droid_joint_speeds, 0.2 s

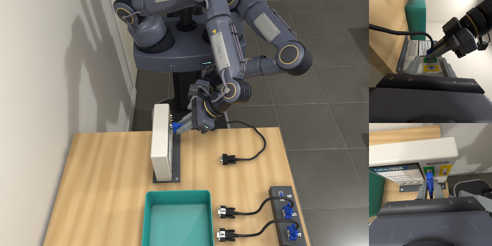R joints -56 85 -56 67 1 79 118, 509 -73 910, -6 -71 -70, -100 8 0, 15. L joints 20 92 25 123 139 94 28, 449 -31 899, 88 -46 11, -12 0 99, 55. Torso joints 536. Camera 1044 -85 1632, -61 3 -79, 10 99 -4

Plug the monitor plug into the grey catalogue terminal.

[0.00, -0.03, -0.01, 0.08, -0.01, -0.06, -0.02, 1.00, 0.00, 0.00, 0.00, 0.00, 0.00, 0.00, 0.00, 0.50, 0.000]
